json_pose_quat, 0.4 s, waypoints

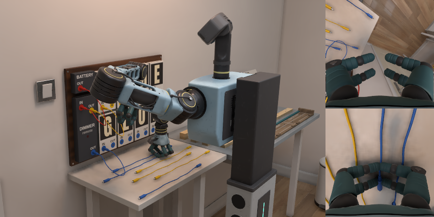R 435 -104 -10, 0 0 -100, 100 0 0, 0, tips 19 -4 107, 19 6 107, -19 10 106, -19 -10 106. L 306 273 279, -3 35 -94, -50 81 32, 17, tips 18 17 109, 19 -17 109, -19 -16 109, -19 17 109. Base. Camera -683 1263 741, 61 -75 -27, -77 -63 1
{"right": {"position": [0.435, -0.104, -0.010], "rotation": [0.000, -0.707, -0.707, -0.003], "gripper": 0.000, "thumb": [0.019, -0.004, 0.107], "index": [0.019, 0.006, 0.107], "middle": [-0.019, 0.010, 0.106], "ring": [-0.019, -0.010, 0.106]}, "left": {"position": [0.306, 0.273, 0.279], "rotation": [0.029, -0.255, 0.950, 0.175], "gripper": 0.017, "thumb": [0.018, 0.017, 0.109], "index": [0.019, -0.017, 0.109], "middle": [-0.019, -0.016, 0.109], "ring": [-0.019, 0.017, 0.109]}, "base": [0.000, 0.000, 0.000]}

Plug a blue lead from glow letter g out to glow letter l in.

{"right": {"position": [0.435, -0.105, 0.013], "rotation": [0.002, -0.703, -0.711, 0.003], "thumb": [0.019, 0.009, 0.094], "index": [0.019, -0.014, 0.087], "middle": [-0.019, -0.009, 0.088], "ring": [-0.019, 0.009, 0.088]}, "left": {"middle": [-0.019, -0.017, 0.109]}, "base": [0.000, 0.001, 0.000]}
